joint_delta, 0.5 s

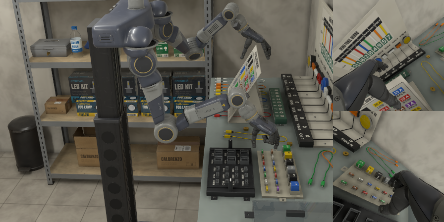R joints -16 18 13 94 -8 -75 6, 539 -165 120, 0 0 -100, 100 -6 0, 46, tips 15 4 124, 15 85 125, 6 44 74, -10 40 67, -21 39 60. L joints 56 58 -49 105 46 -98 19, 510 302 322, 0 0 -100, -100 0 0, 96, tips 15 12 123, 21 -106 124, 4 -106 125, -13 -107 122, -28 -104 102. Torso joints 730. Base. Camera 406 -1758 1035, -14 89 -43, 99 13 -5

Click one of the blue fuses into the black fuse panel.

R499478499470502551510470t500521500i500478500m500500501r500500500l500500501 B500500500
